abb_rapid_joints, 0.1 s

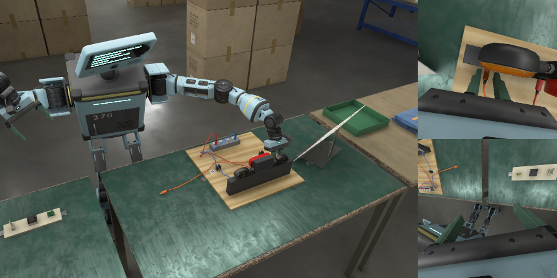R joints 148 67 -79 103 -52 103 -150, 418 -306 1165, 4 41 -91, 35 -86 -37, 110. L joints 122 66 -107 43 109 -58 -18, 583 705 866, 40 6 -92, 14 -99 0, 26. Torso joints 371. Base. Camera 1623 -102 1897, -75 31 -58, 36 93 4
T_ROB_R: MoveAbsJ [147.8,66.9,-79.0,103.4,-52.4,102.9,-149.6], vmax, fine, tool0;
T_ROB_R: g_MoveTo 110.0;
T_ROB_L: MoveAbsJ [122.2,65.7,-107.2,42.9,109.1,-58.2,-18.4], vmax, fine, tool0;
T_ROB_L: g_MoveTo 26.4;
Set_torso [370.9];
Set_base [0.0,0.0,0.0];

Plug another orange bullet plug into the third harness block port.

T_ROB_R: MoveAbsJ [147.8,66.9,-79.0,103.4,-52.4,102.9,-149.7], vmax, fine, tool0;
T_ROB_L: MoveAbsJ [128.1,69.3,-109.0,53.0,102.1,-61.6,-7.2], vmax, fine, tool0;
